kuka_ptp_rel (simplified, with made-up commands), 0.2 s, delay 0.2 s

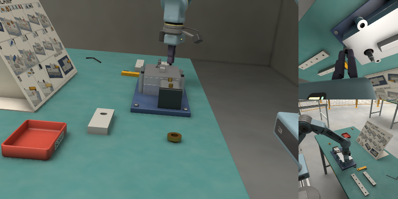R joints 40 34 20 100 -30 56 -7, 526 -225 93, 0 0 -100, 34 94 0, 8. Torso joints 506. Base. Camera 571 902 317, 1 -95 -31, -100 -4 8

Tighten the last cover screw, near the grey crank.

PTP_REL {A1 -4.57, A2 -0.11, A3 -6.78, A4 -0.62, A5 5.13, A6 0.24, A7 20.55}
GRIP(0.0)
